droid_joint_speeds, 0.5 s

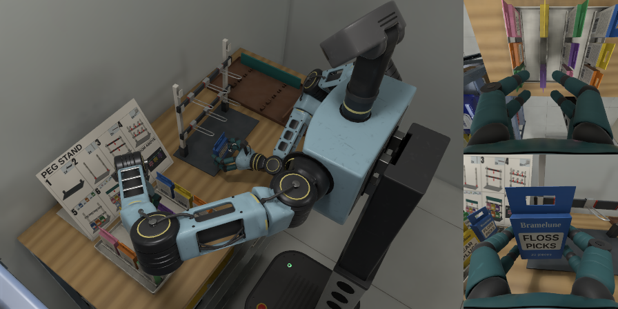R joints 47 24 -115 92 140 81 29, 473 -60 907, 97 9 -23, 11 -99 5, 64, tips 18 -40 131, 19 41 131, -19 41 131, -19 -40 131. L joints 96 62 -115 99 -92 70 -54, 475 323 1007, 1 1 -100, -2 -100 -1, 33, tips 19 25 131, 19 -24 131, -19 -25 131, -19 25 131. Torso joints 840. Base. Camera -84 669 2015, 36 -52 -77, -82 -58 0

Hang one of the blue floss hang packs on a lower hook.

[-0.07, -0.07, 0.01, -0.39, -0.08, -0.17, 0.31, 0.56, 0.000, 0.000, 0.000, -0.002, 0.001, 0.000, -0.002, 0.000, -0.001, -0.002, 0.000, 0.001, -0.35, -0.16, 0.00, -0.71, 0.23, -0.29, -0.57, 0.70, 0.000, 0.000, 0.000, 0.000, 0.000, 0.000, 0.000, 0.000, 0.000, 0.000, 0.000, 0.000, 0.000, 0.000, 0.000, 0.000]
